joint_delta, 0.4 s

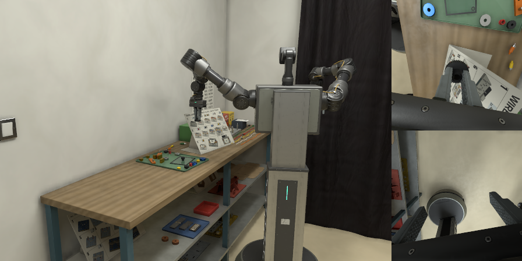R joints 124 27 -125 91 -72 30 149, 569 -274 256, 0 0 -100, 0 -100 0, 110. L joints 23 132 -33 134 -59 23 90, 228 548 253, 0 1 -100, 50 86 1, 17. Torso joints 763. Base. Camera -1887 256 612, 97 14 -20, 14 -99 0

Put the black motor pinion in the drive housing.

R500500500499500501500500 L472503563523505520545483 B500500500
